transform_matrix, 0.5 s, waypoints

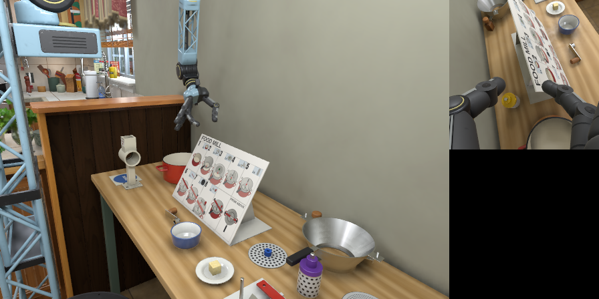R 602 29 324, -3 -70 -71, -95 24 -20, 56, tips 0 -41 176, 30 123 159, 0 38 178, -30 123 159. Camera -10 -1066 592, 52 80 -30, 84 -54 3
matrix: -0.311 -0.950 -0.027 0.602 -0.669 0.239 -0.704 0.029 0.675 -0.201 -0.710 0.324; gripper: 0.056; thumb: 0.000 -0.041 0.176; index: 0.030 0.123 0.159; middle: 0.000 0.038 0.178; ring: -0.030 0.123 0.159

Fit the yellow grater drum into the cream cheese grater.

matrix: -0.019 -0.992 0.123 0.646 -0.599 -0.087 -0.796 0.104 0.801 -0.089 -0.592 0.234; index: 0.030 0.125 0.157; ring: -0.030 0.124 0.157
